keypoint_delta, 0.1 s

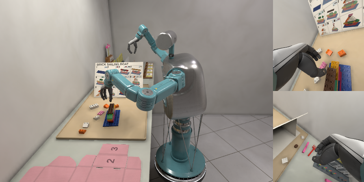R -49 293 1599, 0 100 0, -97 1 22, 16, tips 15 31 124, 21 63 125, 4 62 125. L -221 496 1037, 0 100 0, 71 0 -70, 42, tips 16 -18 124, 21 -74 125, 4 -76 125. Base. Camera 617, -2 40 92, 100 5 0

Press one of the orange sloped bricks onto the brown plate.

R500500500504500499496500501t500500500i500501500m500501500 L495499515487501499510500503t500498500i500500500m500501500 B500500500
